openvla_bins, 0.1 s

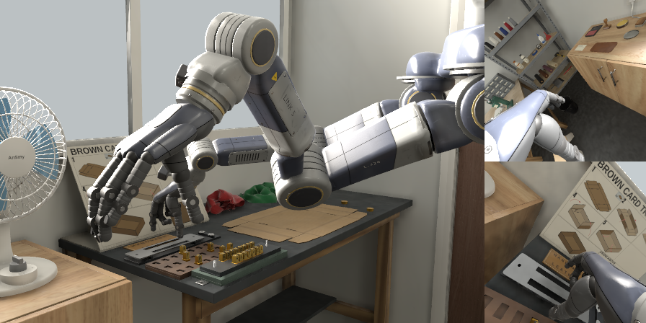R -198 178 1253, -1 99 13, -78 -9 62, 59, tips 15 -2 125, 19 96 126, 5 49 100, -10 40 66, -21 39 60. L -107 68 556, -1 99 13, 85 -6 52, 96, tips 15 12 123, 21 -106 124, 4 -106 125, -13 -107 122, -28 -104 102. Base. Camera 406, 1 -99 -13

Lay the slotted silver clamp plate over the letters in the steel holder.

128 128 128 128 128 128 255 128 128 128 129 131 127 128 138 128 128 128 128 128 128 128 128 128 128 128 128 128 255 128 128 128 128 128 128 128 128 128 128 128 128 128 128 128 128 128 128
